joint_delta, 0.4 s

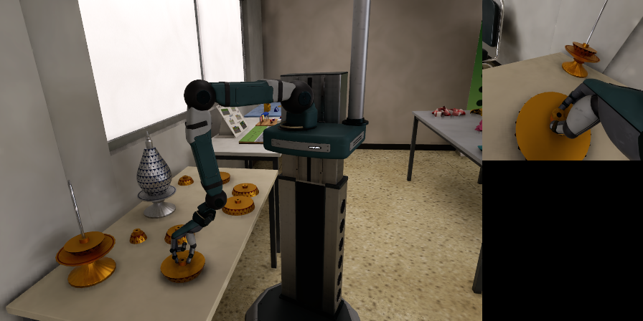R joints 36 77 112 -53 33, 456 -248 43, 34 16 -93, 47 -88 3, 13, tips 15 26 124, 15 65 125, 6 44 69. Torso joints 783. Base. Camera 1049 441 677, -78 -55 -31, -56 83 -6

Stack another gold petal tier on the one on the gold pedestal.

R506428544528499487t501509498i501491498m500500495 B500500500
